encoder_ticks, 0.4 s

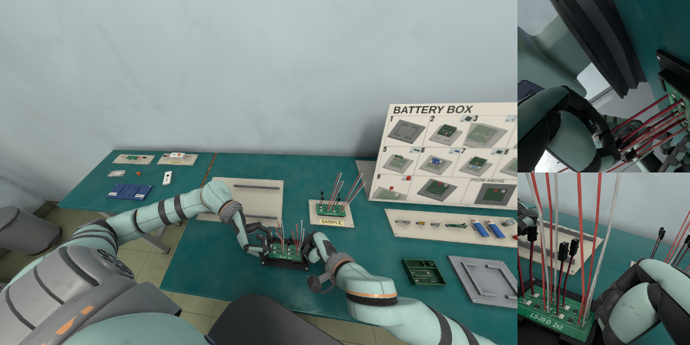R joints 42 34 -65 131 31 -77 109, 342 53 25, -9 54 -83, 96 28 8, 0, tips 18 37 68, 14 42 105, 5 37 63. L joints 9 58 -22 125 -68 74 -4, 298 114 99, 36 -91 -22, 92 39 -10, 0, tips 15 -30 91, 15 -47 92, 6 -37 59. Torso joints 194. Base. Head 29 39. Camera 163 42 531, 55 37 -75, 47 -88 -9
2524,2437,1303,3536,2398,1175,3289,0,18,37,68,14,42,105,5,37,63,2149,2706,1803,3473,1269,2891,2007,0,15,-30,91,15,-47,92,6,-37,59,194,0,0,2048,2372,2492

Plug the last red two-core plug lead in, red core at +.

2524,2436,1302,3532,2396,1177,3288,0,18,38,68,13,52,106,5,37,63,2186,2706,1777,3442,1268,2948,1967,0,15,-31,90,16,-45,92,5,-37,60,194,0,0,2048,2372,2492
